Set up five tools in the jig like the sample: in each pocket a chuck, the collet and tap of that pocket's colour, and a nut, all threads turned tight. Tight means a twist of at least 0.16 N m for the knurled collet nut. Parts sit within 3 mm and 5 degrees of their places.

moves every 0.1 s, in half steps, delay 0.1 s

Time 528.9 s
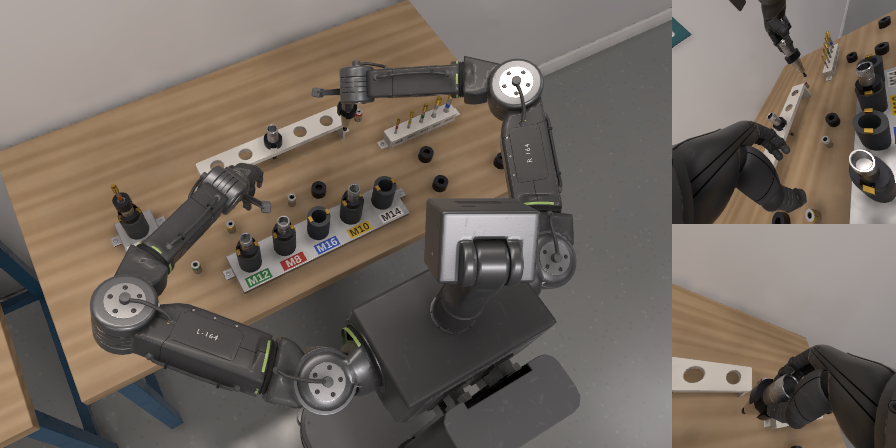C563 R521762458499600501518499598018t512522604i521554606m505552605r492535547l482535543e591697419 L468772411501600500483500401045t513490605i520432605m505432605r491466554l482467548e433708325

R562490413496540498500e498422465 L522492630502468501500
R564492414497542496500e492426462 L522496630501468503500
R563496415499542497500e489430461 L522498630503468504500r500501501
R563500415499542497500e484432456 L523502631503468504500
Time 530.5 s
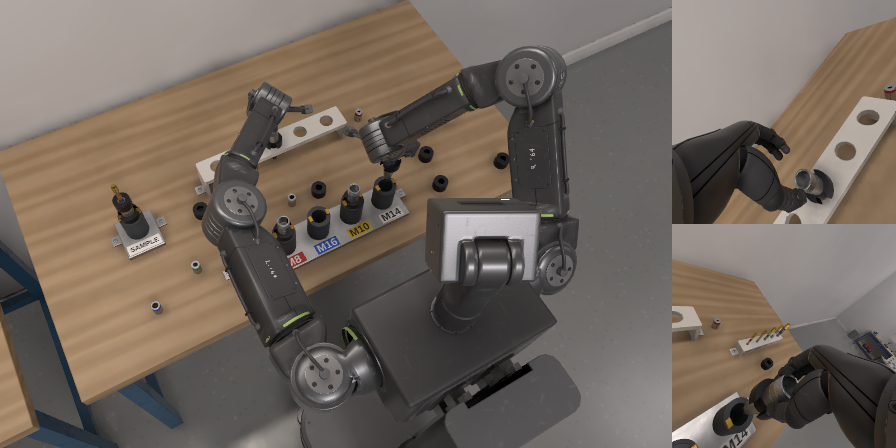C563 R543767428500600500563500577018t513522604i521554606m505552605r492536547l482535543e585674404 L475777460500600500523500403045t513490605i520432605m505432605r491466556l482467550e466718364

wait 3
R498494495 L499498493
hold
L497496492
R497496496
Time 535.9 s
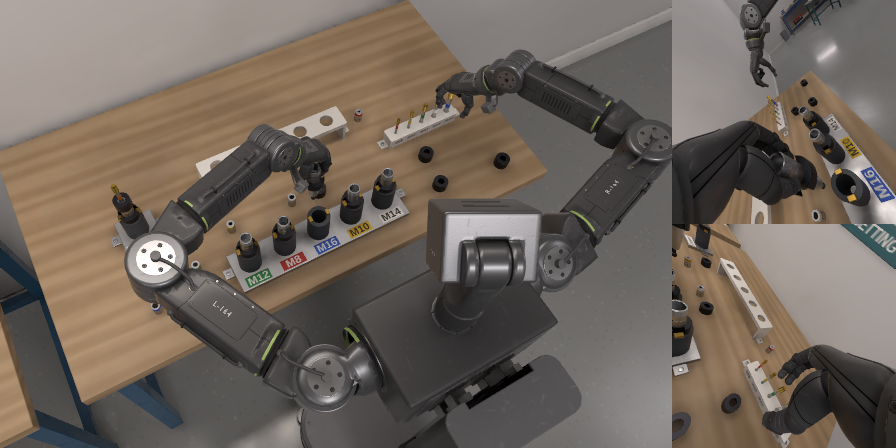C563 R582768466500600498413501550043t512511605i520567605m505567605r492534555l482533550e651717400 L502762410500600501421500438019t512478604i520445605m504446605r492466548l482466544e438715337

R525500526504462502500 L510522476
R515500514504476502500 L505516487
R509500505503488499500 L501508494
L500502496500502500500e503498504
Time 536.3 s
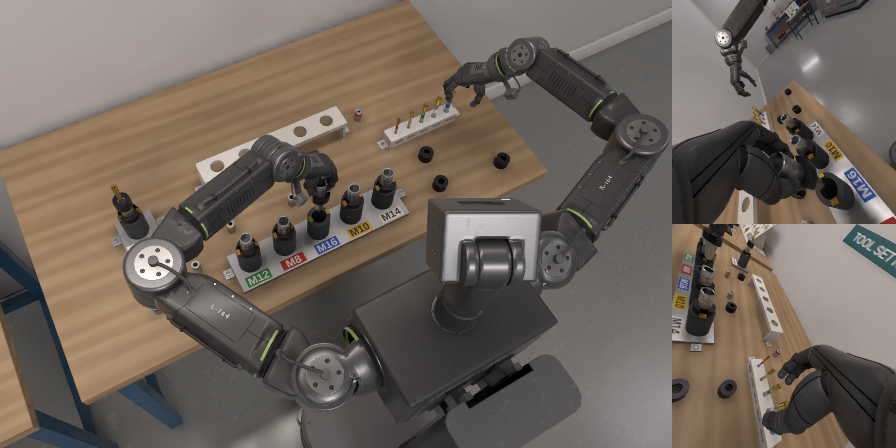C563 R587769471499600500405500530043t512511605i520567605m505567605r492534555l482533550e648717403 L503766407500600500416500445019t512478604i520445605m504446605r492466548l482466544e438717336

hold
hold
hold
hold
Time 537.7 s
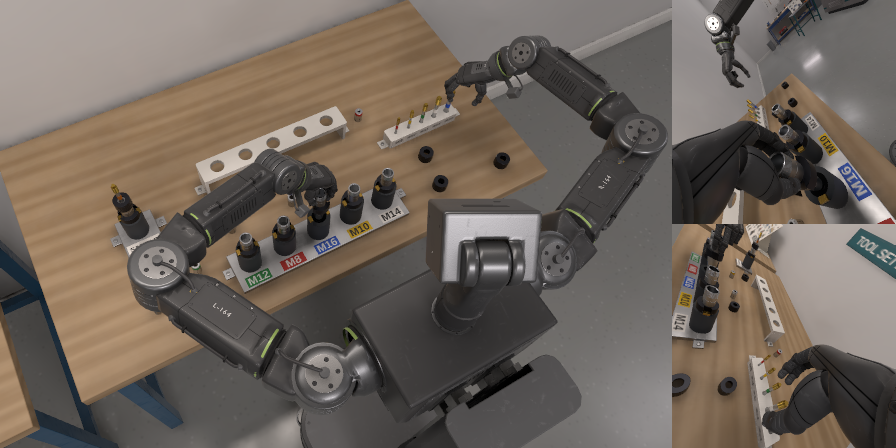C563 R587769471500600500404500529043t512511605i520567605m505567605r492534555l482533550e648718403 L504780407500600499418500442019t512478604i520445605m504446605r492466548l482466544e438723338

L500544496
L500532496
L499518497
L499512497
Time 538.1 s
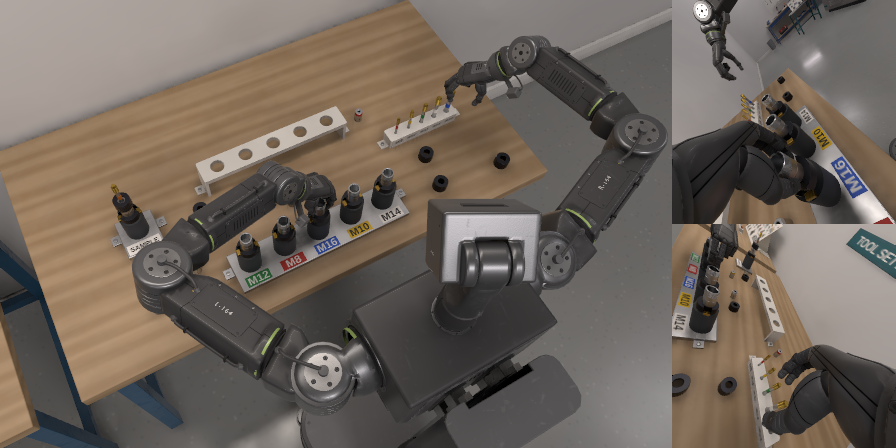C563 R587769471500600500404500529043t512511605i520567605m505567605r492534555l482533550e648718403 L504788407500600499418500442019t512478604i520446605m504446605r492466548l482466544e439726338

L499506497
hold
hold
R476496486500494500500t500502500i500498500m500498500 Lt503479493i498512497m500509497r500499500l500499499
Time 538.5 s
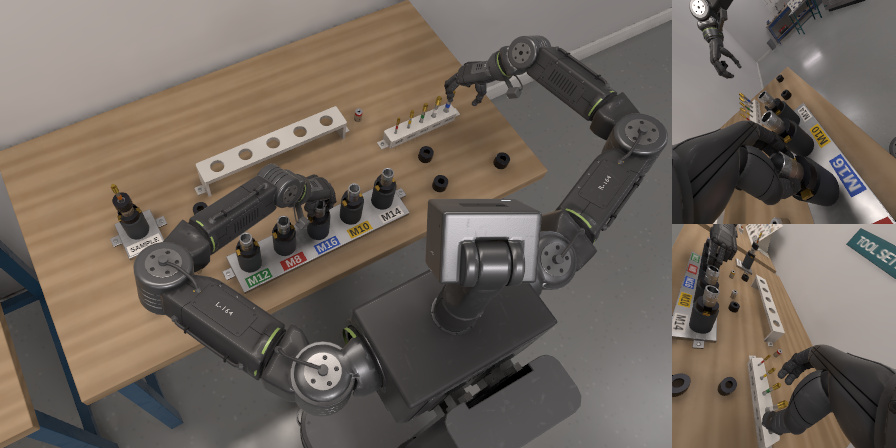C563 R587769471500600500404500529043t512511605i520567605m505567605r492534555l482533550e648718403 L503789407500600500418500442019t512478604i520446605m504446605r492466548l482466544e439727338

R450494475500490500500t500504500m500499500 L500500496t501492498i499504499m500504499l500499500
R417494460500484500500t501513498i500494499m500495499r500500498l500500498 L500498496t500501500i500499500m500499500r500501500l500500501
R397494452500480500500t500503500i500499500m500499500r499500500l501500500e462482530 L500494496t500501500r500501500l500501501
R382494445500476500500t500498500l501500500e453476535 L499474497t500501500i500498500m500498500l500501500
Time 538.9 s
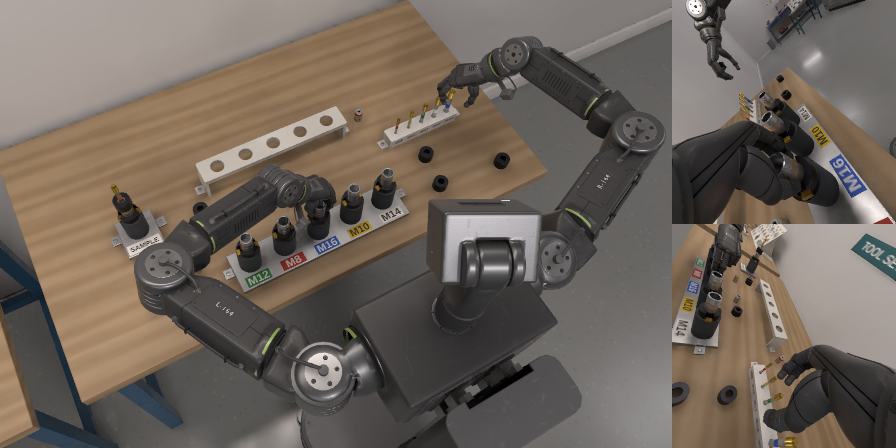C563 R579768467500600500403500523032t513519604i520563605m505564604r492534555l482533549e645716405 L504789407500600500418500442023t512480604i520444605m504445605r492466548l481466544e439727338

R377496442499474502500m500501501r500500501l500500501 L496450495t500502500i500498500m500498500
R376498439499474502500t500497500 L479428489500496500500t500505500i500495500m500495500r500500501l501500500
R378500440499476502500 L458418481500492500500t501509500i500491500m500491500r500500503l500500502
R377502442502476501500 L428430470500488500500t501507500i500491500m501490500r500501503l501501503
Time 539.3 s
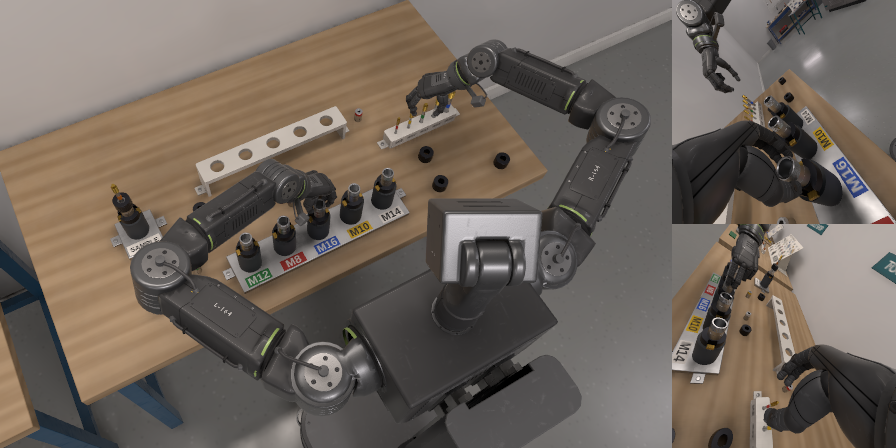C563 R559768459500600500400500509037t512515604i520564605m505564605r492534555l482533550e637713411 L502781406500600500419500441031t512483604i520439606m504440605r492466548l482466544e437722335

R375506441500476500500e419484540 L403450462500486500500m501494500r500499504e461480417
R373508440500474500500e411486538 L386472455500484500500t500501500i500498500m501498500r500499504l501501504e459490408
R375510441499474502500e406488535 L379488452500484500500e463498405
R377514442501474503500 L377498451500482500500i500501500m500501500r500500502
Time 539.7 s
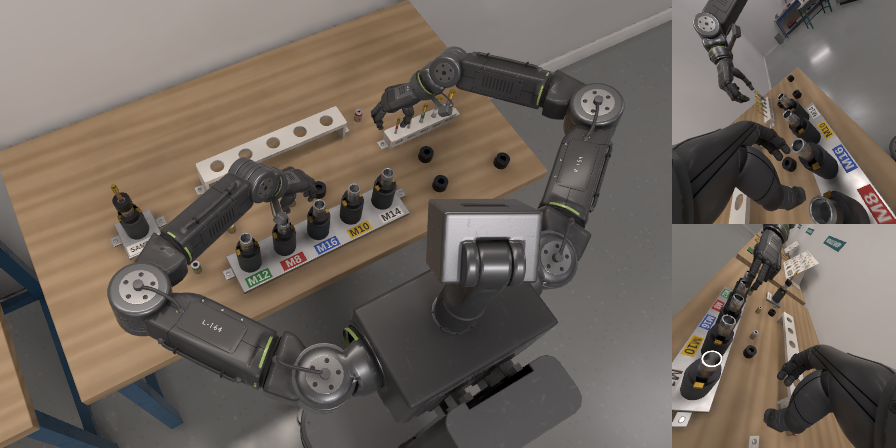C563 R539769450501600500400501495037t512514604i520564605m505564605r492534555l482533550e623711418 L487773401500600500424500435043t513488604i520432605m505433605r492466553l482468548e430720321

R379518443501476503500 L377504451500482500500r500500501l500500501
R379522443501476503500 L379512452500482500500r500500501
R381526442500476500500e386512521 L378518454499482502500
R380532444500476500500 L380526455497482501500
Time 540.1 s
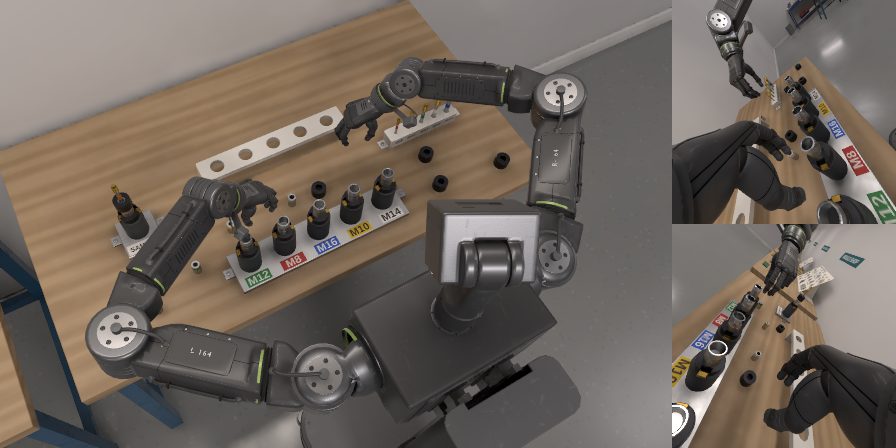C563 R519772441500600500402500481037t513514604i520564605m505564605r492534555l482533550e606712422 L466774393500600501431501428042t513488605i520433606m505433605r492466555l482468549e427722305

R384540446502476501500 L382534454497482501500
R388552447501474503500 L386544455500484500500
R393562450501474503500e386552496 L394556457500484500500e498516454
R406578455501474503500 L405574463499482502500
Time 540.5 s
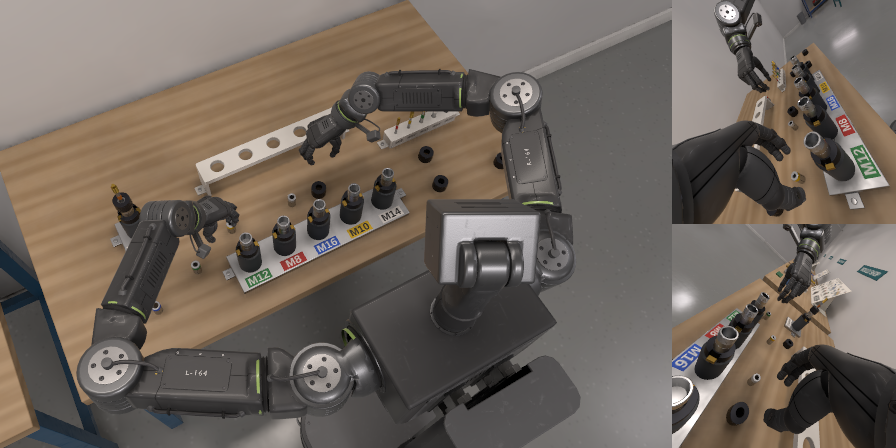C563 R500779432501600500406501467037t513514604i520564605m505564605r492534555l482533550e588717423 L447780386501600500438501421042t513488605i520433606m505433605r492466555l482468550e427725295

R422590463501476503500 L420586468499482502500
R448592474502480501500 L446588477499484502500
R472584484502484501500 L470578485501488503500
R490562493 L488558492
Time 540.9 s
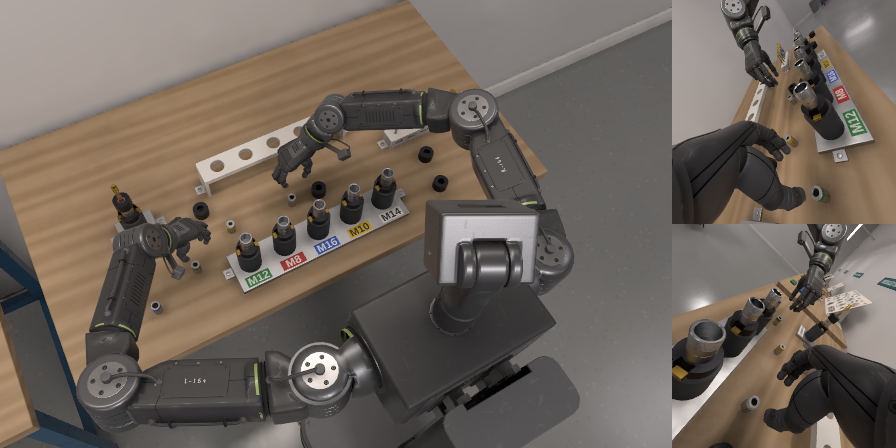C563 R487793426501600500411500455037t513514604i520564605m505564605r492534555l482533550e575729420 L434794381501600500446500416042t513488605i520433606m505433605r492466555l482468550e427729293

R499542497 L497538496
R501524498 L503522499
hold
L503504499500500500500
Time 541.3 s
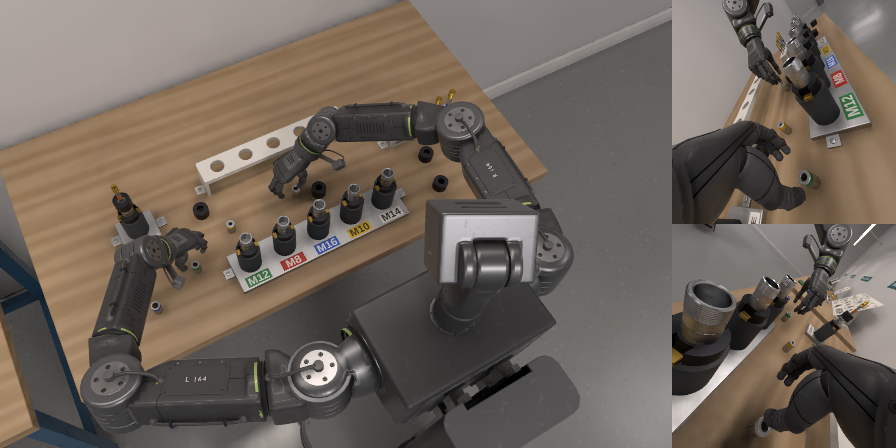C563 R486801426500600500412500452037t513514604i520564605m505564605r492534555l482533550e573733420 L433801381500600500448500415042t513488605i520433606m505433605r492466555l482468550e427731293

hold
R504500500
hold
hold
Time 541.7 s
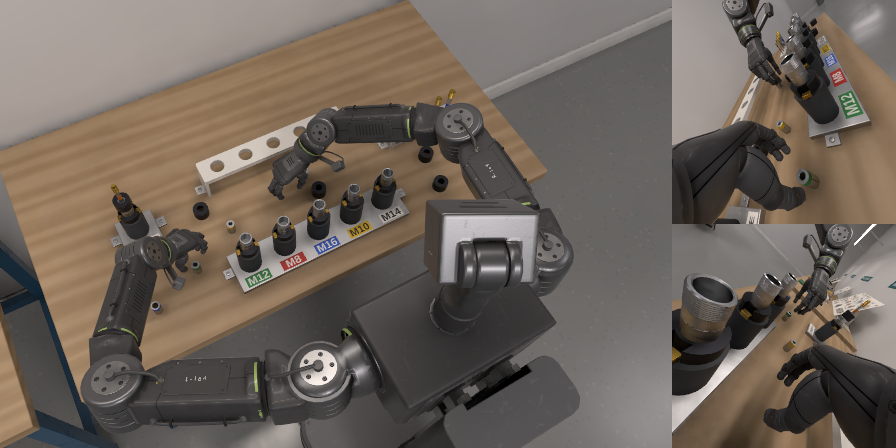C563 R486801426500600500412500452037t513514604i520564605m505564605r492534555l482533550e573733420 L433801381500600500448500415042t513488605i520433606m505433605r492466555l482468550e427731293

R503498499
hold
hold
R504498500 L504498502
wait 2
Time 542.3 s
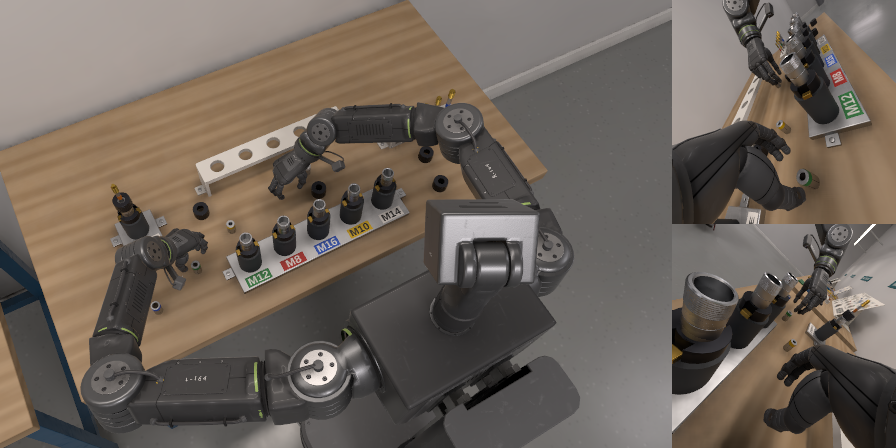C563 R486801426500600500412500452037t513514604i520564605m505564605r492534555l482533550e573733420 L433801381500600500448500415042t513488605i520433606m505433605r492466555l482468550e427731294

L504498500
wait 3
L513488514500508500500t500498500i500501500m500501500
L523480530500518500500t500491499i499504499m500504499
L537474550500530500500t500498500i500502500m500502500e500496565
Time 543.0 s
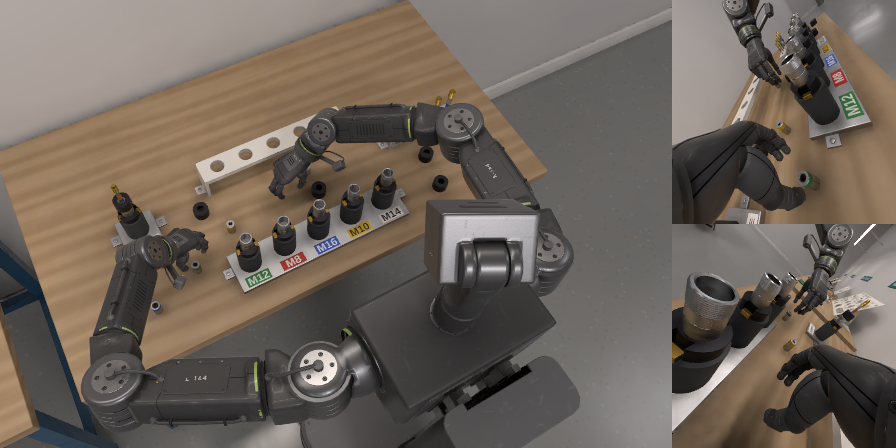C563 R486801426500600500412500452037t513514604i520564605m505564605r492534555l482533550e573733420 L434801382500600500446500416041t513487605i520434605m505434605r492466555l482468550e427731296

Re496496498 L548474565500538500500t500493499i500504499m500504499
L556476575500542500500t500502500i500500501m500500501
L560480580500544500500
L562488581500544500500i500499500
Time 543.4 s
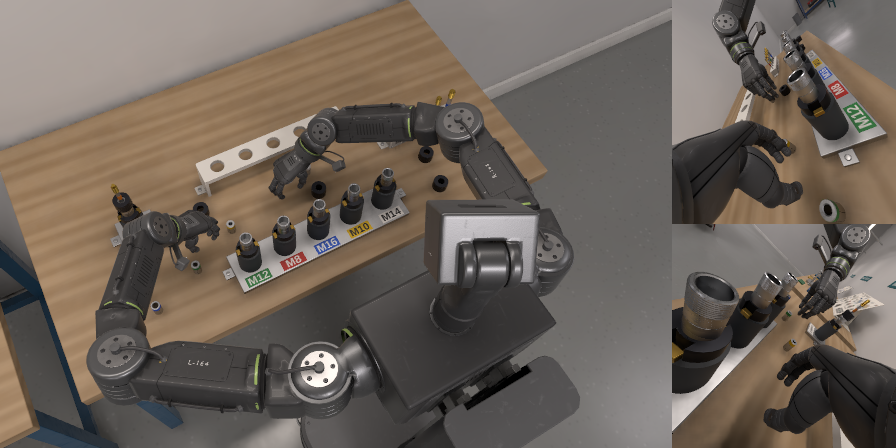C563 R486801426500600500412500453037t513514604i520564605m505564605r492534555l482533550e573732420 L441797393501600500430500429033t513483604i520437605m505437605r492466555l482468550e428731310

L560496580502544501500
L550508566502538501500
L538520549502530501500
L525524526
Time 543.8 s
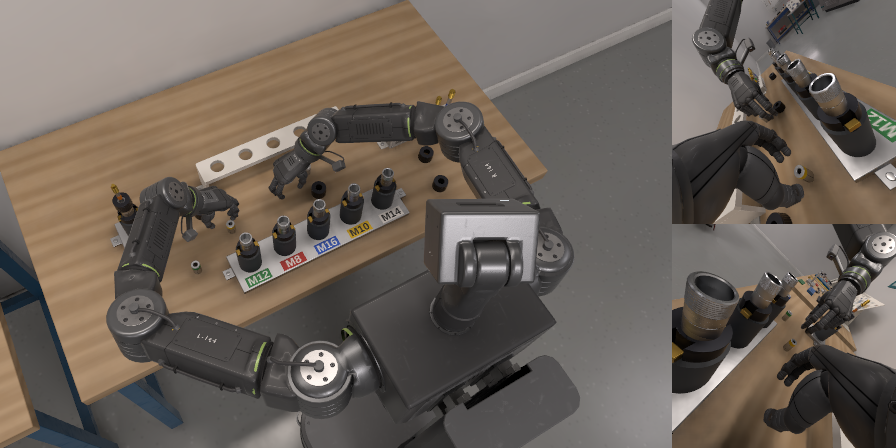C563 R486801426500600500412500452037t513514604i520564605m505564605r492534555l482533550e573732420 L450797405501600500415500448036t512485604i520436605m505436606r492466555l482468550e433734325

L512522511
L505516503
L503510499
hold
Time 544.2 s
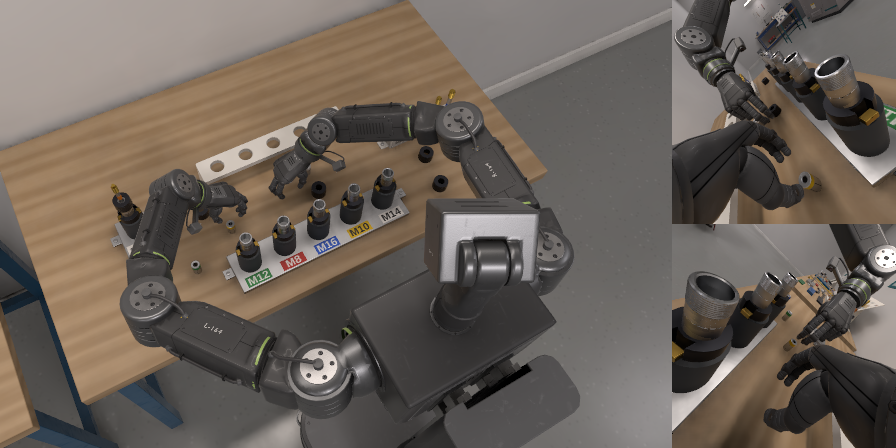C563 R486801426500600500412500452037t513514604i520564605m505564605r492534555l482533550e573732420 L452801408501600500412500452036t512485604i520436605m505436606r492466555l482468550e434736328

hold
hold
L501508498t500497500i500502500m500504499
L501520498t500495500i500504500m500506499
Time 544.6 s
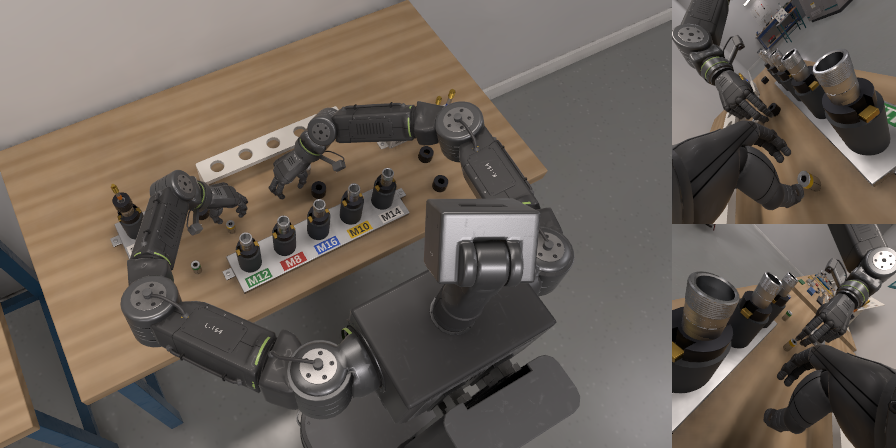C563 R486801426500600500412500452037t513514604i520564605m505564605r492534555l482533550e573732420 L452801408500600500412500452035t513485604i520436605m505437606r492466555l482468550e434737328

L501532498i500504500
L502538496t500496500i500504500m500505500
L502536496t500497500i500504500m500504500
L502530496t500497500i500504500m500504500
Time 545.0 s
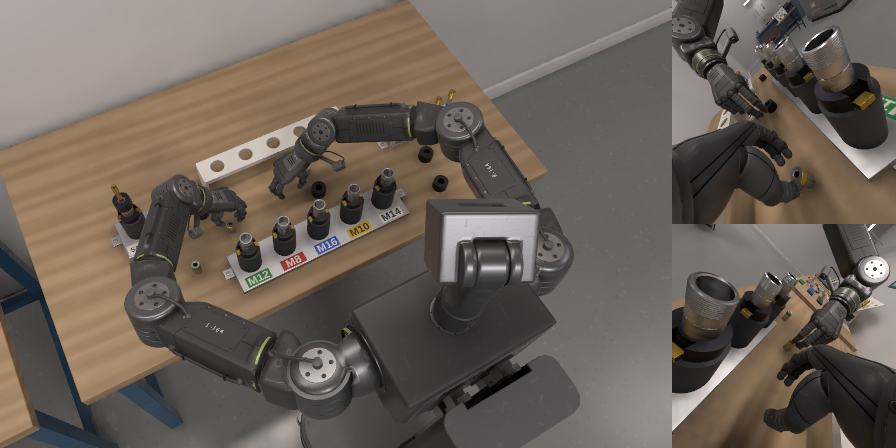C563 R486801426500600500412500452037t513514604i520564605m505564605r492534555l482533550e573732420 L451807408500600500412500452024t513479604i520442605m505444605r492466555l482468550e435740329

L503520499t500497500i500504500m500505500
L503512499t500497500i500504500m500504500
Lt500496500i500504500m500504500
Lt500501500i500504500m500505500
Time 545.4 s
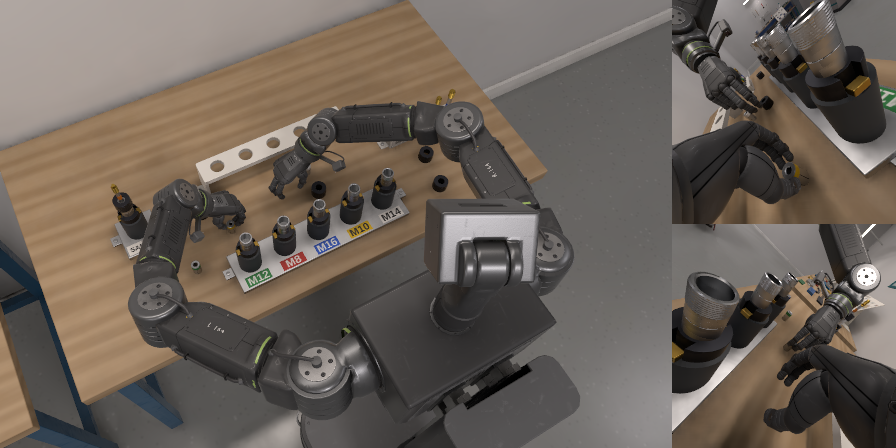C563 R486801426500600500412500452037t513514604i520564605m505564605r492534555l482533550e573732420 L451810407500600500412500452017t513477604i520447605m505448605r492466555l482468550e436742329

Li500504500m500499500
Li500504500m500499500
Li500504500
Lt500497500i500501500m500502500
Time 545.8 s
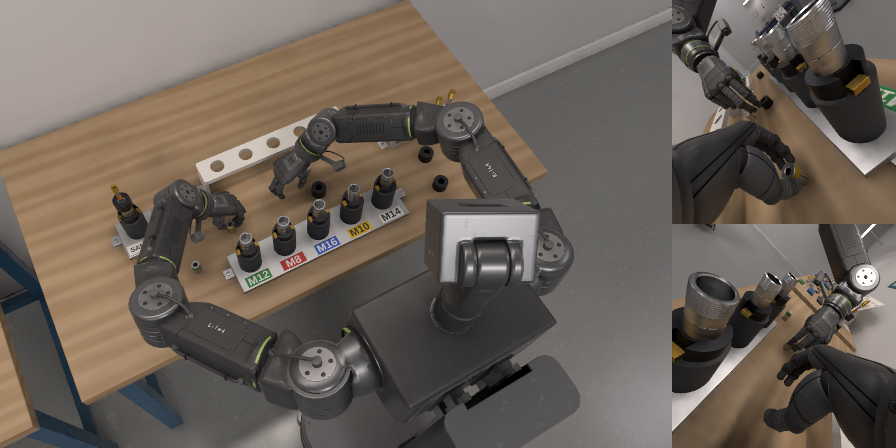C563 R486801426500600500412500452037t513514604i520564605m505564605r492534555l482533550e573732420 L452810408500600500412500452017t513479604i520450605m505448605r492466555l482468550e436742329

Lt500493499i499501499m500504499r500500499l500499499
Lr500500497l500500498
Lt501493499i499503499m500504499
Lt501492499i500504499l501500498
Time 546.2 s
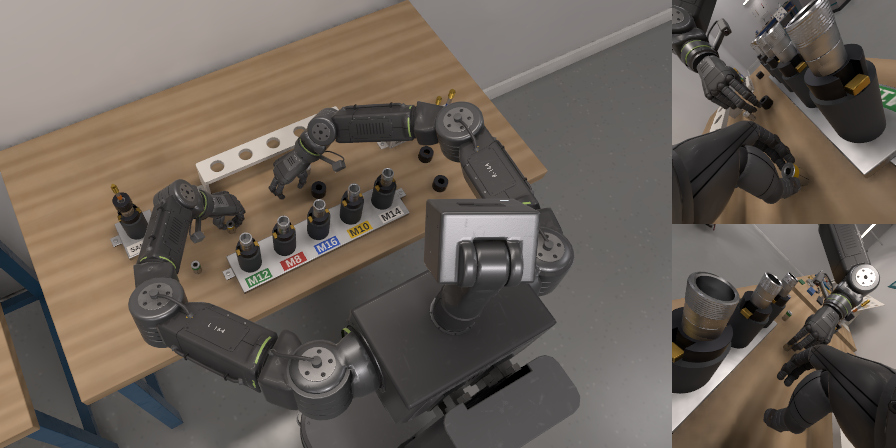C563 R486801426500600500412500452037t513514604i520564605m505564605r492534555l482533550e573732420 L451810407500600500412500452014t513477605i520450605m505450605r492466553l482468548e436742329

Lt501491498i500505499m500505498r500500498l501499498
R503496499 L503486499r500500498e500490504
R503492499 L503460499r500500498l500500498e495474502
R504486497 L503434499m499505498r500500498l500500498
R504484497 L501416498t501491497r500500498
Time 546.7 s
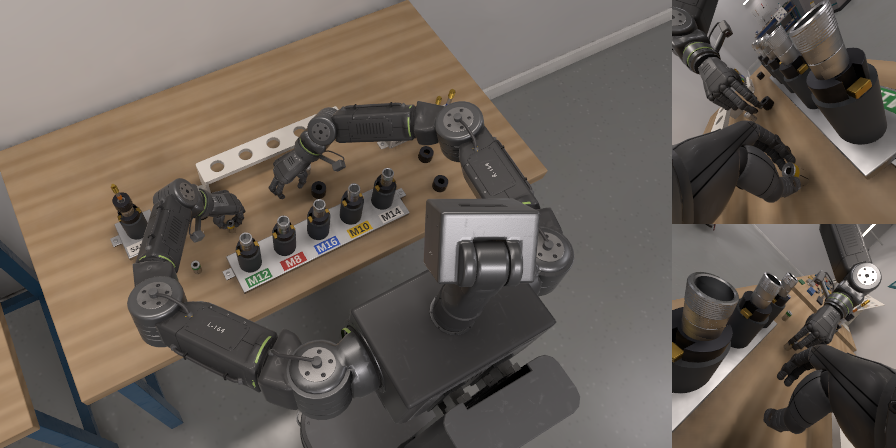C563 R486801426500600500412500452037t513514604i520564605m505564605r492534555l482533550e573732420 L451807408500600500412500452014t513476605i520450605m506450605r492466550l482467545e435738328

R504484497 L504424497t501490497i498505498r500500498l500499498
L504448497t501489497i498506498m500506498r500499498
Lt501488497m500506497
Ll500499499
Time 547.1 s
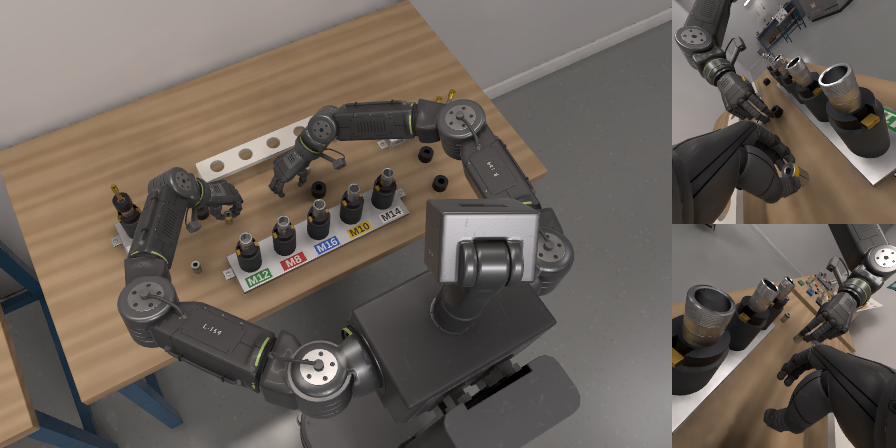C563 R486799426500600501412500452037t513514604i520564605m505564605r492534555l482533550e573731420 L452796407500600500412500452013t513476604i520450605m505450606r492465548l482466543e433734327

Lr499499499
hold
hold
B506500500
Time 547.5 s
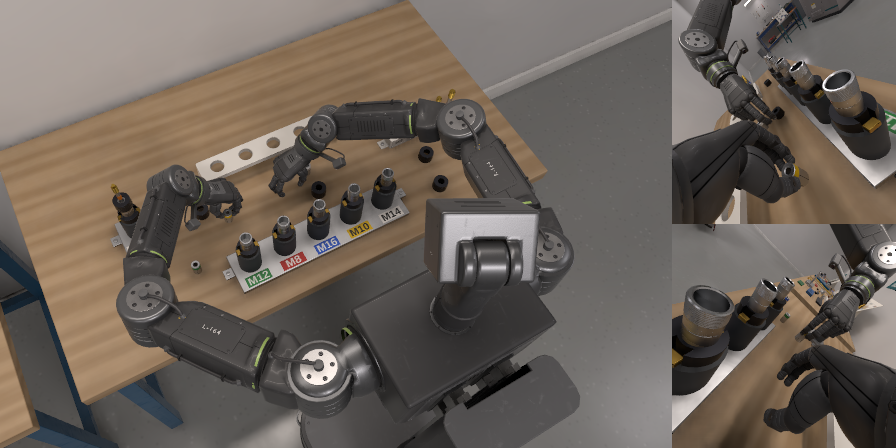C563 R486799426500600500412500452037t513514604i520564605m505564605r492534555l482533550e573731420 L452796408500600500412500452013t513476604i520450605m505450605r491464547l482465543e433734327

B518500500
B529501500
B534501500
B533500500
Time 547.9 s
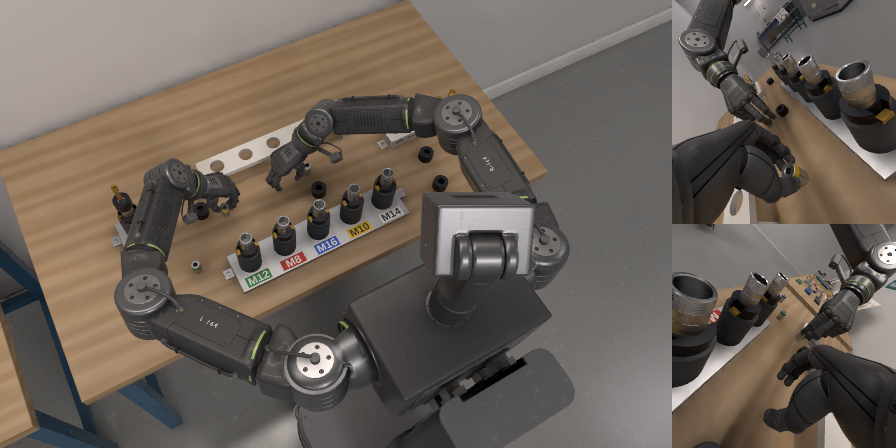C563 R482798434500600501412500453037t513514604i520564605m505564605r492534555l482533550e568731429 L447796415500600500412500452013t513476604i520450605m505450605r491464547l482465543e428734337

B526500500
B515500499
hold
hold
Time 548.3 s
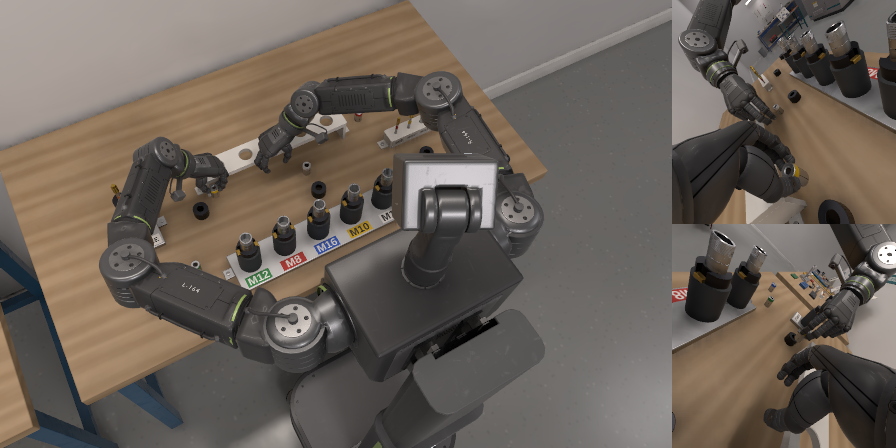C563 R477799443500600500412500453037t513514604i520564605m505564605r492534555l482533550e565730436 L442796424500600500412500452013t513476604i520450605m505450605r491464547l482465543e424734343

hold
hold
hold
hold
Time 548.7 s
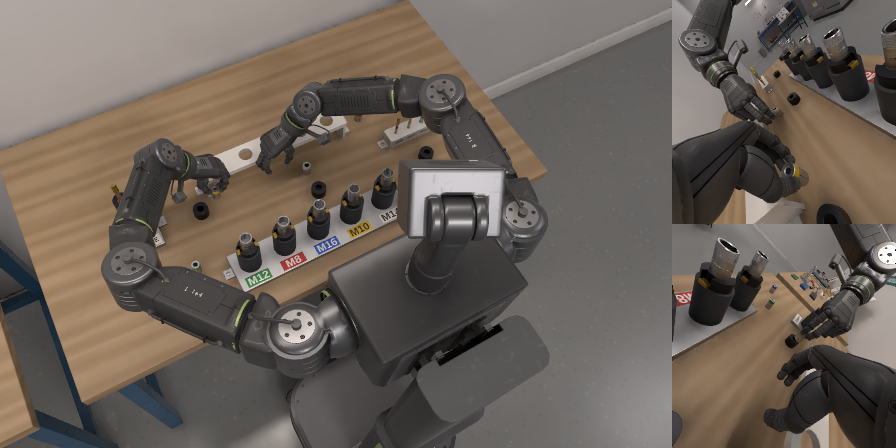C563 R478799442500600500412500453037t513514604i520564605m505564605r492534555l482533550e565731436 L443796423500600500412500452013t513476604i520450605m505450605r491464547l482465543e425734343

Lt500488497m500505498
hold
hold
hold
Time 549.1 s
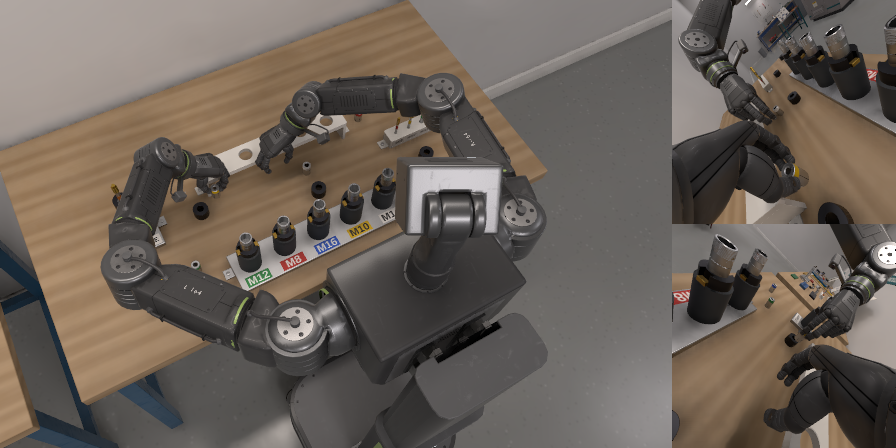C563 R478798442500600501412500453037t513514604i520564605m505564605r492534555l482533550e565731436 L443796423500600500412500452013t512476604i520450605m505450605r491464547l482465543e425734343

R504496502 L504494500
R515484510500506500500 L514474498500504500500
R528468523500514500500 L530450495500510500500
R550456543500522500500 L555428494500514500500
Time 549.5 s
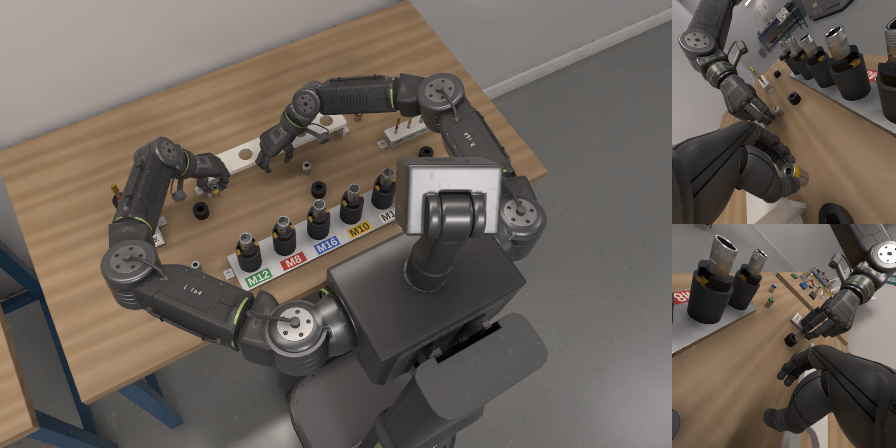C563 R478797443500600500411500454037t513514604i520564605m505564605r492534555l482533550e567729437 L444794424500600500412500453013t512476604i520451605m505450605r491464547l482465543e424732343

R567452559500528500500 L578416492500518500500
R580458572500532500500e573466515 L598416492500522500500e504460518
R584464577500534500500e573470510 L613422490500524500500e506472514
R587472580500534500500e571476507 L622432490500524500500e511464530
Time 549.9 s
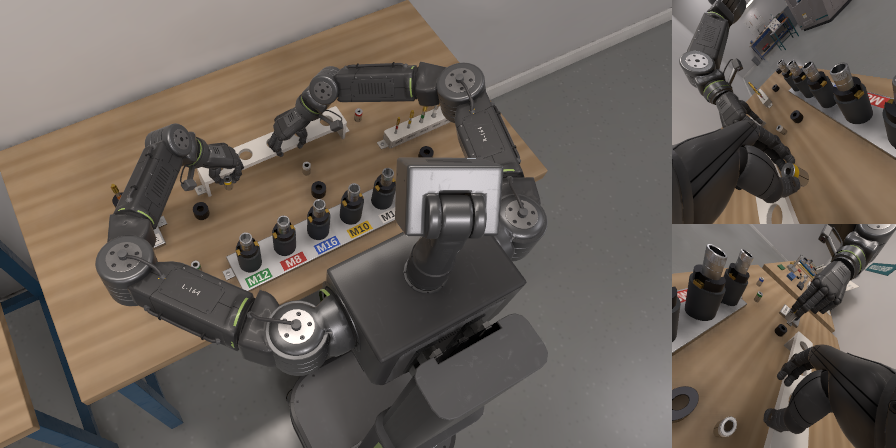C563 R489791453500600501405500469037t513514604i520564605m505564605r492534555l482533550e579723439 L456781423500600500407500462013t512476604i520451605m505450605r491464547l482465543e424727344

R587478580500534500500e568482503 L627442488500524500500
R586482582500534500500e565488500 L630450487498522499500
R589490581500534500500e558498500 L632458487498522499500
R590494584500534500500e555500497 L634464487498522499500
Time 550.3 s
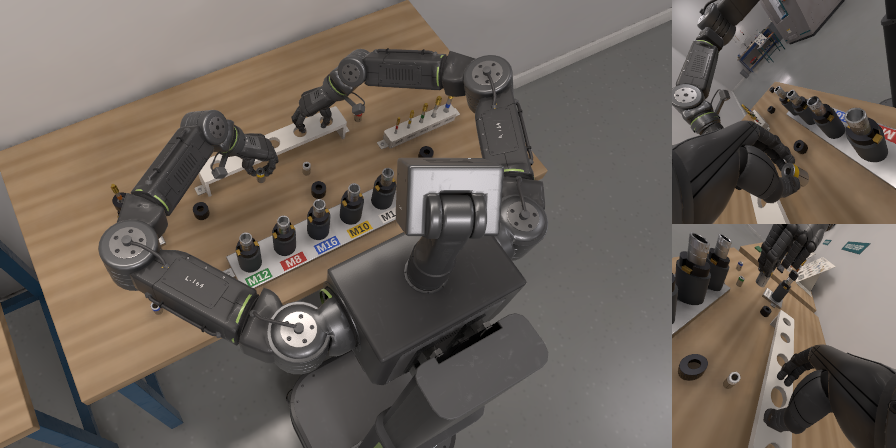C563 R503787466500600500401500487037t513514604i520564605m505564605r492534555l482533550e590721439 L476772421500600500403500475013t512476604i520451605m505450605r491464547l482465543e427721350

R591502582500534500500e549502496 L635470486500524500500
R589510581500534500500 L637476487501524498500
R587516580500534500500 L637480487501524498500
R582530577500534500500 L637488487501524498500
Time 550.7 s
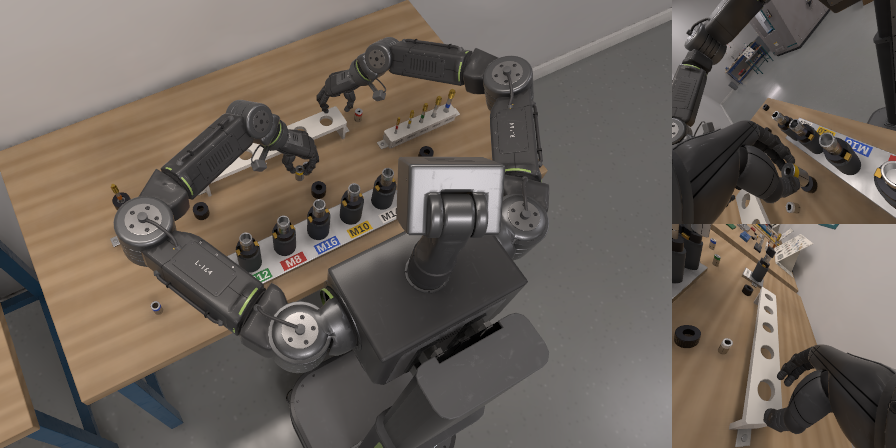C563 R517788480500600500400500506037t513514604i520564605m505564605r492534555l482533550e598722439 L498768420500600500401500488013t512476604i520451605m505450605r491464547l482465543e434719360

R576544570501534498500 L632494487500522500500
R557554551501530498500 L612506487500518500500e558500559
R536556532501522498500 L586516490501514498500e547502544
R518546514503514499500e490522502 L552522490501510498500e532512530
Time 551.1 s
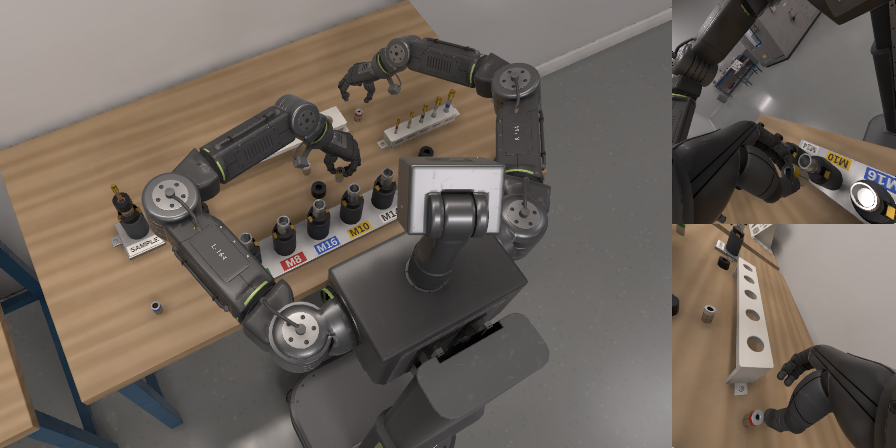C563 R528795491500600499403500524037t513514604i520564605m505564605r492534555l482533550e601727438 L519767418499600500400499500013t512476604i520451605m505450605r491464547l482465543e444718370

R505532503 L523522494e515516514
R499518497 L507516495e504510505
L500510496e504510505
R499504497500500500500 Le500504500
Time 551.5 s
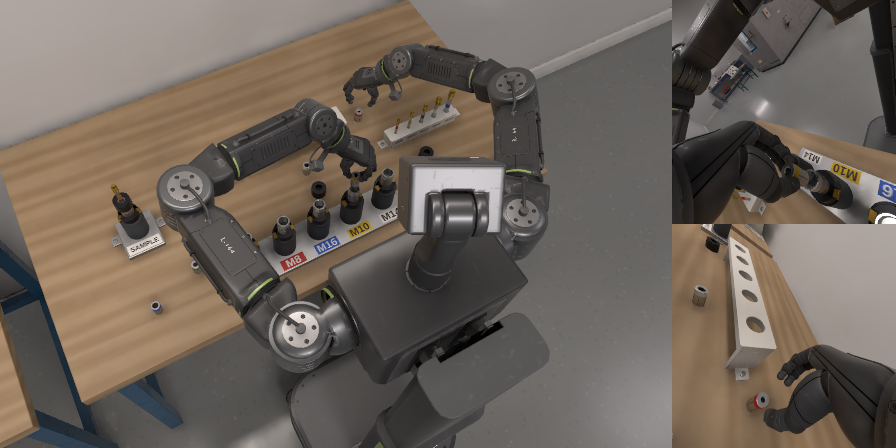C563 R530801493500600500404500529037t513514604i520564605m505564605r492534555l482533550e600728438 L523771418500600500400500503013t512476604i520451605m505450605r491464547l482465543e445720372

hold
hold
hold
hold
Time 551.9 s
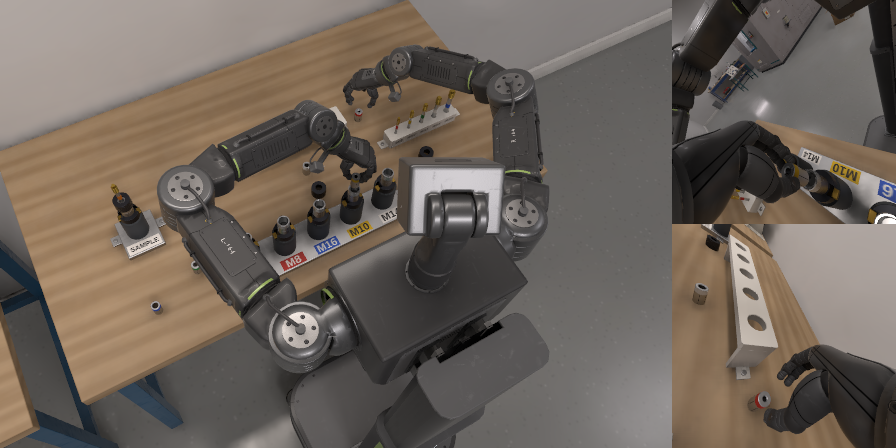C563 R530801493500600500404500528037t513514604i520564605m505564605r492534555l482533550e600729438 L523771418500600500400500503013t512476604i520451605m505450605r491464547l482465543e445720372

hold
R498498495 L497500496
R496496494 L496500495
hold
L498498495
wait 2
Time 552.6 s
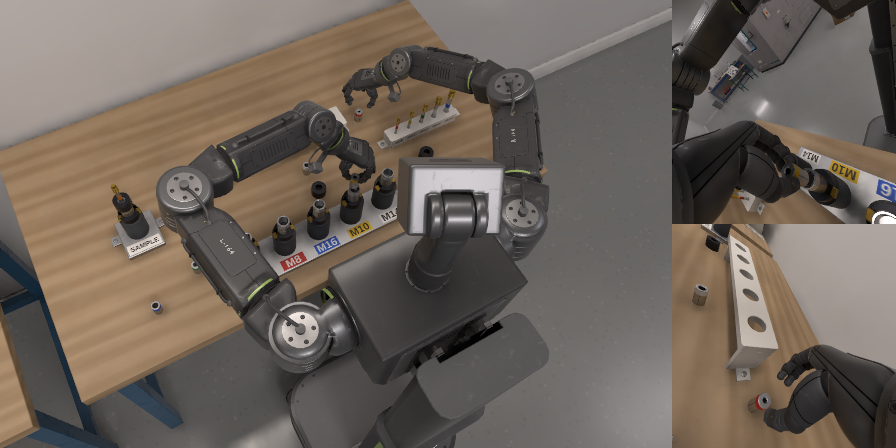C563 R529801493500600500404500528037t513514604i520564605m505564605r492534555l482533550e600729438 L523771417500600500400500503013t512476604i520451605m505450605r491464547l482465543e445720371

hold
R497510496t500505500i500496500m500495500 L500504496498500499500
R496520495i500495500 L503508495
R496532495t500505500i500495500m500495500 L503512495
R496536498t500504500i500495500m500495500 L502512496
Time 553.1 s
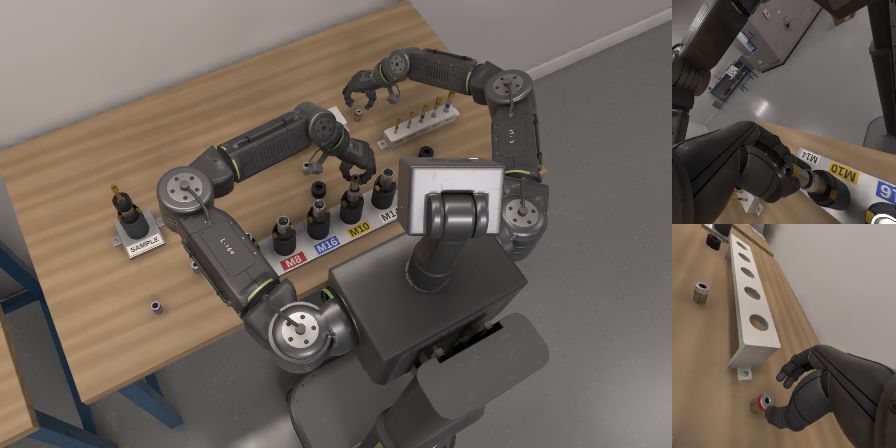C563 R529804493500600500404500528028t513519604i520560605m505560605r492534555l482533550e599731438 L523772417500600499400500503013t512476604i520451605m505450605r491464547l482465543e445721372

R497536496t500504500i500495500m500495500 L499512497t502488496i500505498m499506497
R497530496i500495500m500495500 L499510497
R500520496t500504500i500495500m500495500 L500508496
R500512496t500499500i500495500m500495500 L500508496
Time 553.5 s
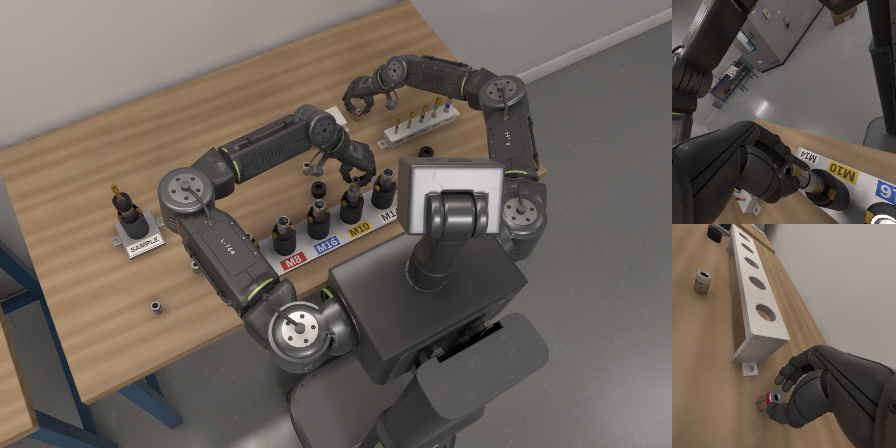C563 R529809493500600500404500528018t513522604i520554605m505554605r492534555l482533550e597734438 L524774417500600499400500503013t513476604i521450605m505450605r491464547l482465543e445722372

Ri500495500m500494500
Ri500495500m500499500
Ri500494500
Ri500494500
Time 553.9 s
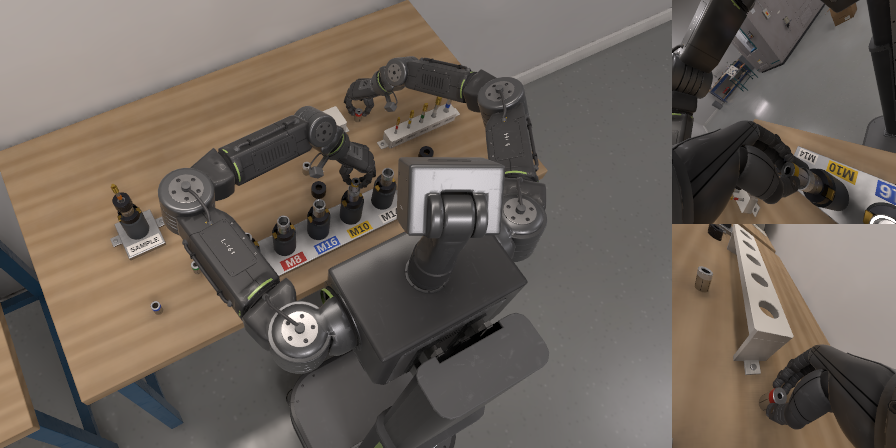C563 R529810492500600500404500528017t513520605i520549606m505551606r492534555l482533550e597735438 L524775417500600499400500503013t513476604i521450605m505450605r491464547l482465543e445722372

Rt500506499i500498499m500496499
Rt501510498i499498498m500494498r500500498l500500498
Rt501509499i499500499m500496499 L499504497
Rt501508499i499497499m500496499r500500497l501500498 L499512497
